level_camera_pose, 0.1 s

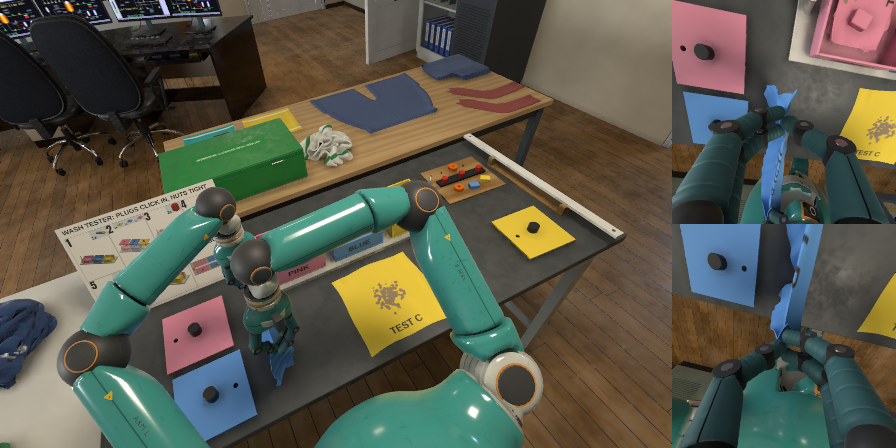R -174 639 301, -5 99 -12, 76 11 65, 0, tips 0 -6 144, 12 6 145, -12 3 144. L -262 643 472, -1 100 2, 86 0 52, 0, tips 0 6 143, 12 -7 145, -12 -6 145. Base. Camera 850, -6 71 70, 100 9 0
R457660325495599488576511565000t500500500i500500500m500500500 L434661368499600502586500552000t500500500i500500500m500500500 B500500500

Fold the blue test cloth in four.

R451655323495599489576511564000t500507497i500495498m500498499 L429656366498600503588500548000t500495498i500504499m500504498
